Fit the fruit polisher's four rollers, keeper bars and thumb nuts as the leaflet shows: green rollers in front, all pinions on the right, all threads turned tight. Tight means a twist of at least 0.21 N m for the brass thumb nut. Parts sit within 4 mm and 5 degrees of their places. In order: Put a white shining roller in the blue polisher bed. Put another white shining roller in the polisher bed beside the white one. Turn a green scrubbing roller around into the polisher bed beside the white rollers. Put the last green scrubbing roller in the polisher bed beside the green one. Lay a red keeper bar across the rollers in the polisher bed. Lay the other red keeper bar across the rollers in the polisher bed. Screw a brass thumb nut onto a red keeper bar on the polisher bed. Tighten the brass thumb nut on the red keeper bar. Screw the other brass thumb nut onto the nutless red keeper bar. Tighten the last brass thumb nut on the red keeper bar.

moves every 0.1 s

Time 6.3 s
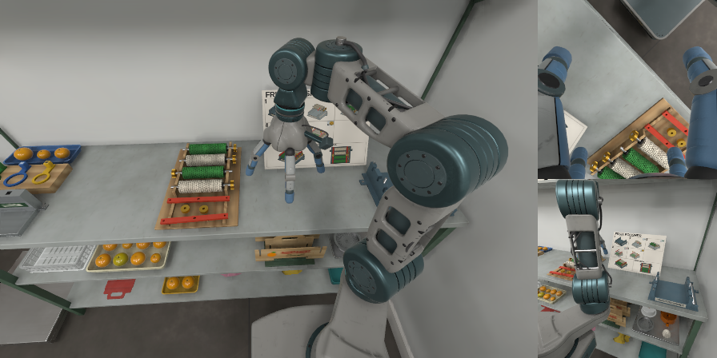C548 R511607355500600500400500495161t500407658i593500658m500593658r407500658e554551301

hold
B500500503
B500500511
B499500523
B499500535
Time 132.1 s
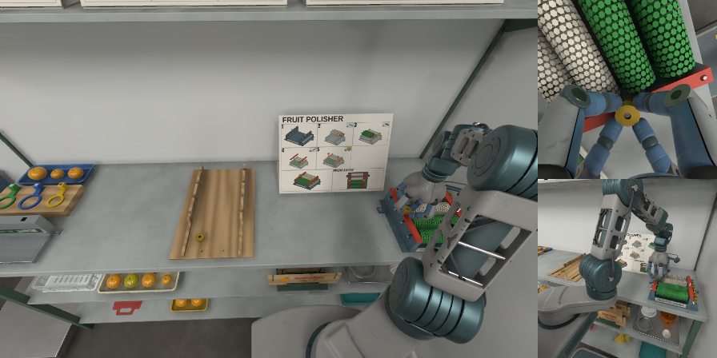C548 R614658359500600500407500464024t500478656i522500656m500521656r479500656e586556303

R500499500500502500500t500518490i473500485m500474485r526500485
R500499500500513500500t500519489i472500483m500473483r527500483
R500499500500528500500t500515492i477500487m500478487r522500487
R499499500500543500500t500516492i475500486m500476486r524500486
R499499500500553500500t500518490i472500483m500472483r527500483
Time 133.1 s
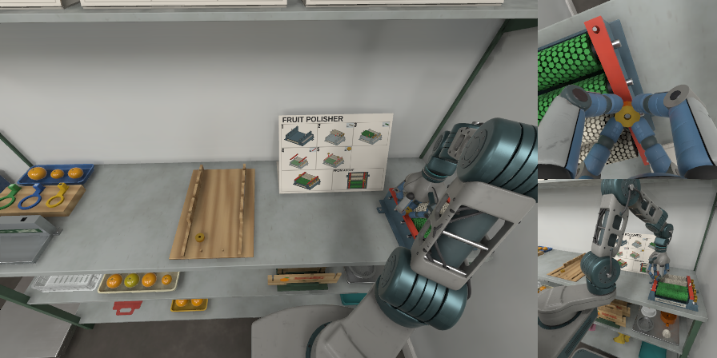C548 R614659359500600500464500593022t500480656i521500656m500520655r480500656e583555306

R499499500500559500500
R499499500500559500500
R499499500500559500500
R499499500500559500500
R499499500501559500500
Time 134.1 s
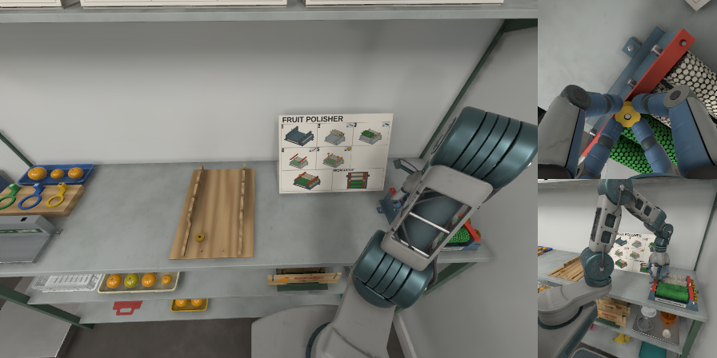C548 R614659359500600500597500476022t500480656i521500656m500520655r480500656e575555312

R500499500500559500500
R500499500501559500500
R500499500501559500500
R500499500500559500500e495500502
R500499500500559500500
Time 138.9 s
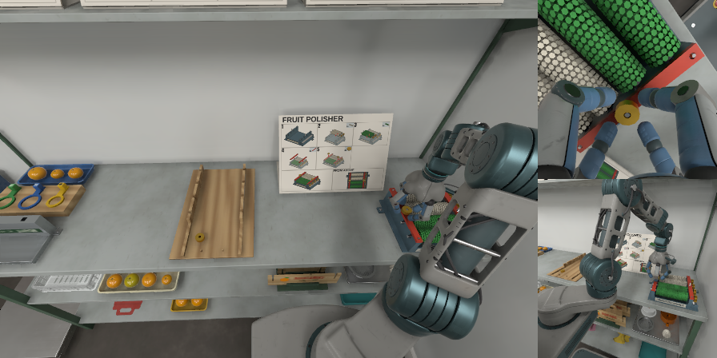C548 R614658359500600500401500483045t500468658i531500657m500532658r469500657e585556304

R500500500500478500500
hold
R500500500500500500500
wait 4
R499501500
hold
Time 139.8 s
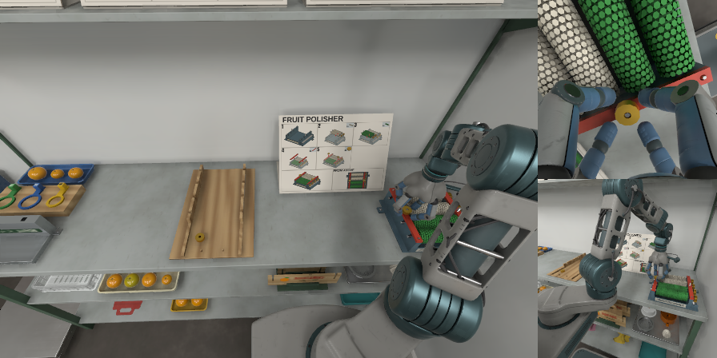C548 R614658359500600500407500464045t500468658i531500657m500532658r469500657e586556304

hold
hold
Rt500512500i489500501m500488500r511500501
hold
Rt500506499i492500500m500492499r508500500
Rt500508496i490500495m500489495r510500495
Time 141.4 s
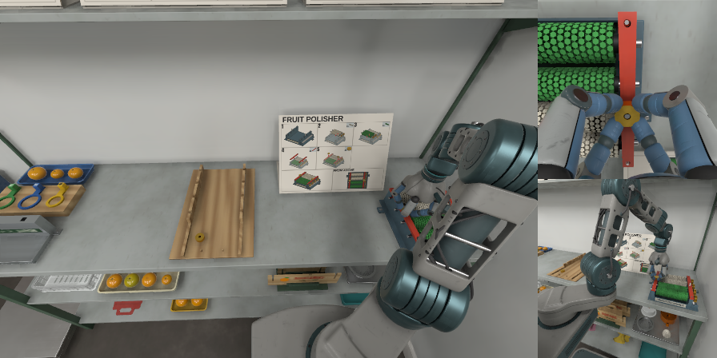C548 R614659359501600500436500577022t500479656i521500656m500520656r480500656e583555306

R499499500500559501500r526500484
R499499500500559501500
R499499500500559500500
R499499500500559500500
R499499500500559500500
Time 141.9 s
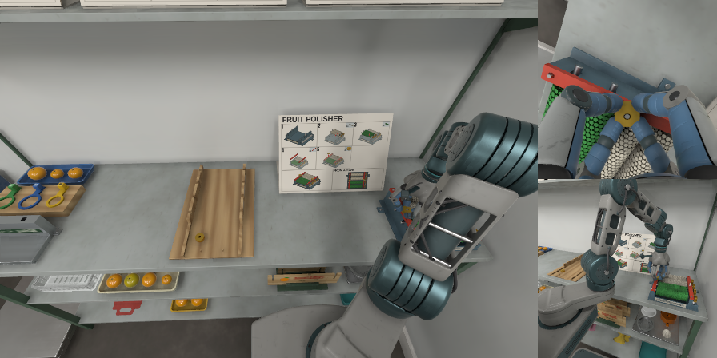C548 R614659359500600500539500592022t500479656i521500656m500520656r480500656e580555309

R499499500500559500500
R499499500501559500500e496499502
R499499500501559500500
R499499500501558501500
R499499500500559501500
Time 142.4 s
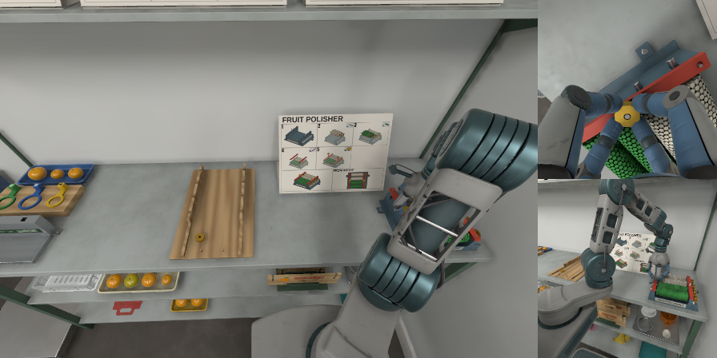C548 R614659359500600500600500509022t500479656i521500656m500520656r480500656e577555311

R499499500500559500500
R499499500500559500500
R499499500501559500500
R499499501500559500500
R499499501500559500500
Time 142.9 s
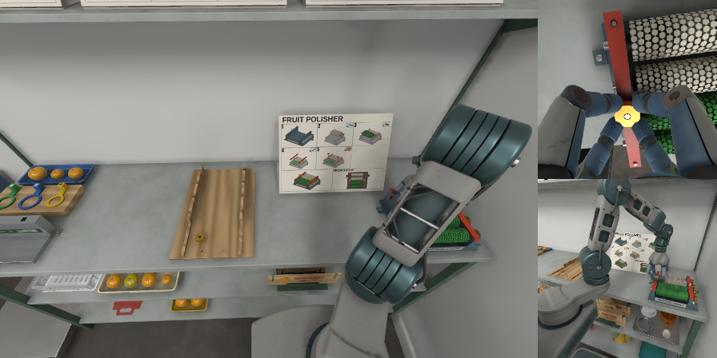C548 R614659359500600500554500416022t500479656i521500656m500520656r480500656e573555314

R499499501500559500500
R499499501501560500500
R500499500500560500500
R500499501500548500500i471499482r526499485
R501500500500526500500t500519490i467499480m500471482r524499486
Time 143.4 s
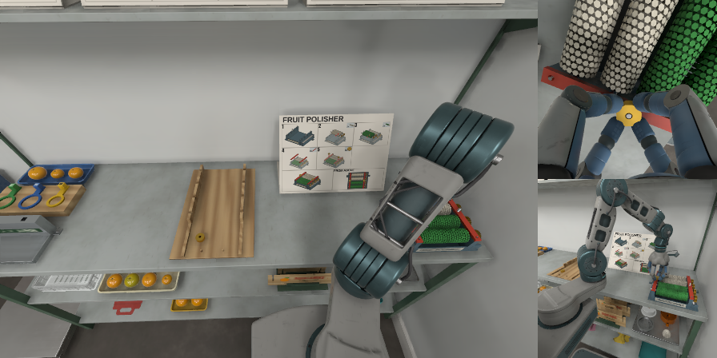C548 R614659359500600500464500407022t500480656i522500657m500520656r482500655e570556316

hold
hold
R500499499500499500500t500514493i476499487m501477487r518499490
R500499499500495500500t500505498i492500496m500492496r506500497
R500500500500486500500t500499500i501500500m500501500r499500500
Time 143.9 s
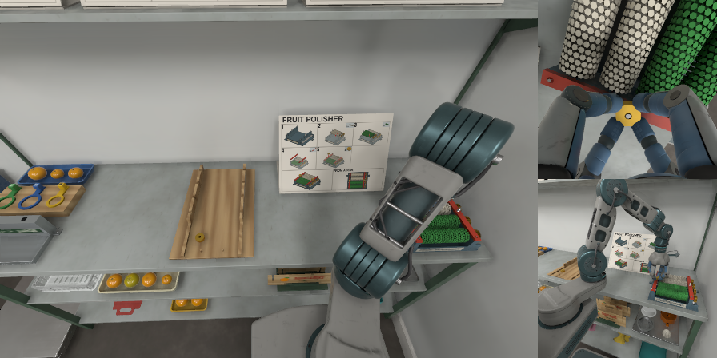C548 R614659359500600500468500405023t500479656i523500657m500521657r480500656e570556316

R500500500500476499500t500497500i503500500m500503500r497500500
R500500500500462499500t500495500i505500500m500505500r495500500
R500500500500450500500t500492500i508500500m500509500r491500500e508498494
R501499500500444500500t500492501i508500500m500510500r491500501
R501499499500443500500i504500501m500506501
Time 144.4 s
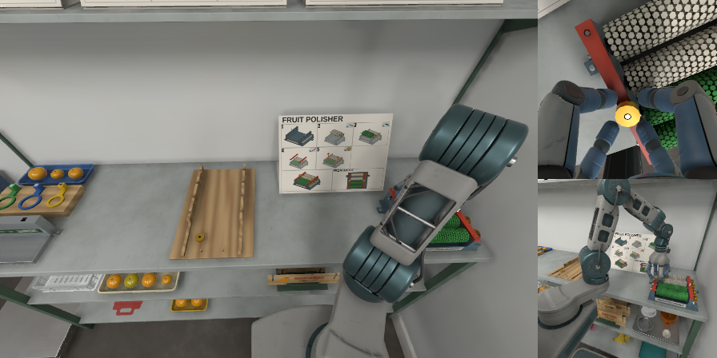C548 R614659359500600500547500412042t500470657i531500657m500531657r471500656e572555314

R500500500500443500500t500498501i501500500r497500501
R500500500500444500500
R500500500500444500500
R500500500500447500500
R500500500500466500500m500499500
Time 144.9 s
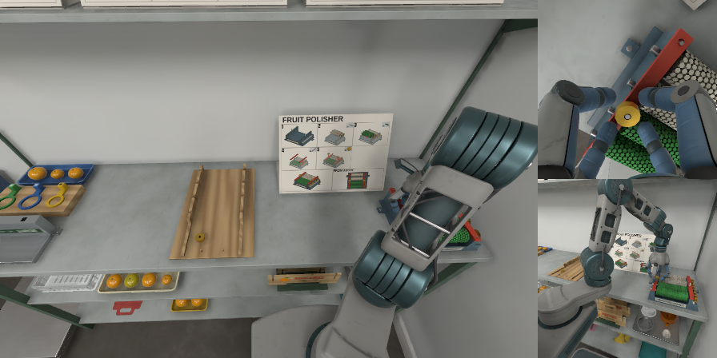C548 R614659359500600501600500491045t500469658i531500657m500532658r469500657e575555312

hold
hold
hold
R500500500500500500500t500512500i489500500m500488500r511500500
hold
Rt500506499i495500500m500495499r505500500
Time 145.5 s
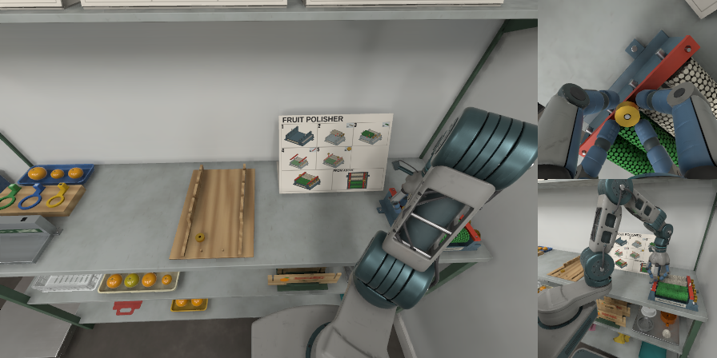C548 R614659359500600501600500496029t500477658i525500657m500524658r475500657e576555312

Rt500507497i490500496m500489495r510500496
Rt500512493i482500491m500480490r518500491
Rt500517491i475500486m500473485r525500486
R500499500500508500500t500519490i473500484m500471483r528500484
R500499500500520500500t500517491i476500486m500473485r525500485
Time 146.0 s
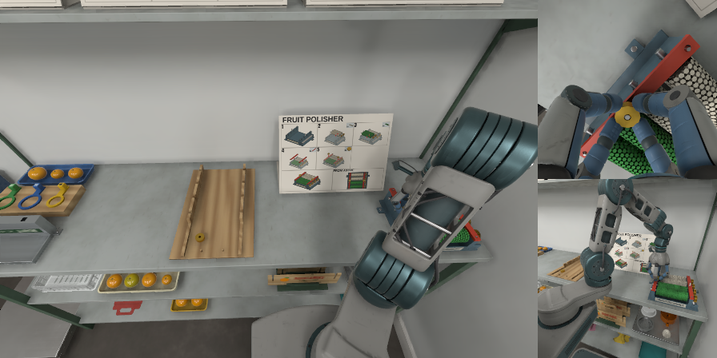C548 R614659359500600501600500491024t500479656i521500656m500522657r478500656e575555312

R500499500500535500500t500513493i480500489m500477488r521500489
R500499500500548500500t500515492i477500487m500474485r524500486
R500499500500555500500t500517491i474500485m500472483r526500485
R500499500500557500500t500519490i471500482m500468480r530500482
R500499500500558500500t500520489i470500481m500468479r530500481
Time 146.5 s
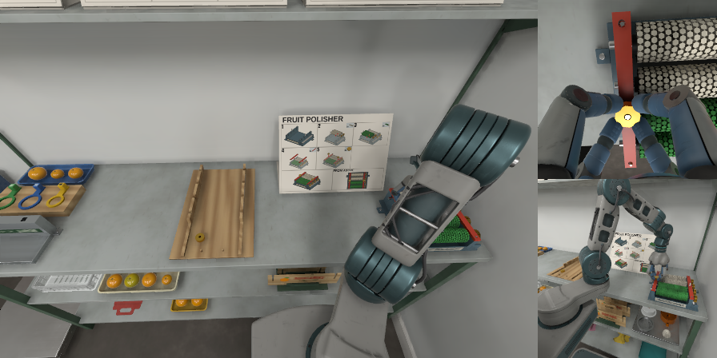C548 R614659359500600500561500421023t500480656i521500656m500521657r479500656e572555314

R500499500500559500500m500467479r531500480
R498500499500559501500m500466478r533500479e496501501
R499500499501559500500t500516491i475500484m500471482r527500483
R499500499500546500500t500518490i471500482m500469480r529500481
R500500500500525500500t500520489i469500481m500468479r530500481
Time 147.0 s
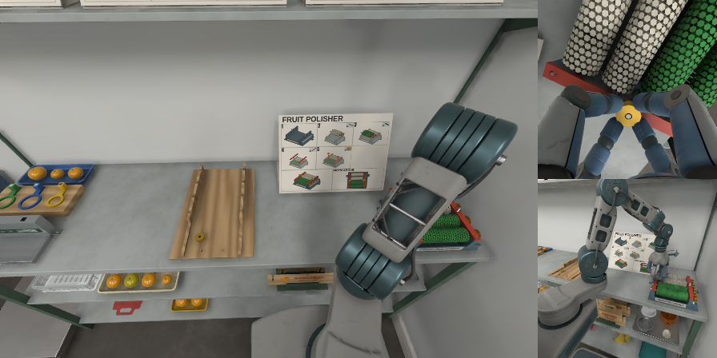C548 R614659360500600501469501405023t500480655i523500656m500522657r481500655e570556316

R501500498t500520489i465500478m500464476r529500481
Rt500518490i464500477m500463475r527500482
Rm500463476r527500483
Rt500509496i481500491m500480490r514500493
Rt500501500i500500501m500501500r499500500
Rt500498500i502500500m500502500r498500500
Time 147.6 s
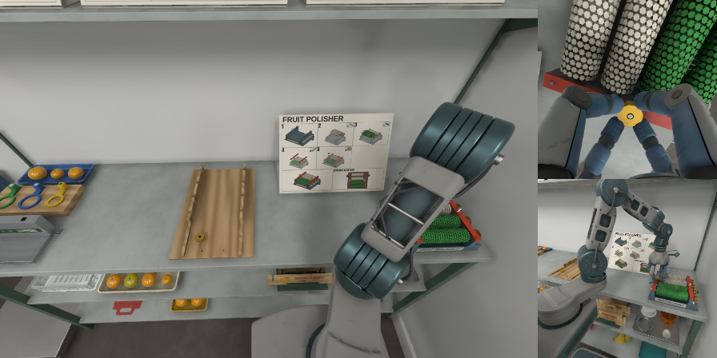C548 R614658360500600501462501407025t500480656i525500657m500524657r481500655e570556316

Rt500496500i504500500m500504500r496500500
Rt500493500i507500499m500507500r493500500
Rt500491501i507500500r490500501
Rt500491501i504500500r489500501
Rt500495501r494500501
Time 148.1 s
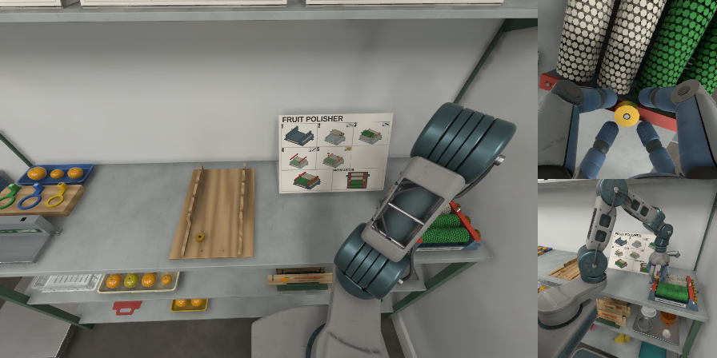C548 R614659359500600500461500408043t500469657i532500657m500530657r469500656e570556316

Rr498500501
Rm500501500
hold
hold
R500497500
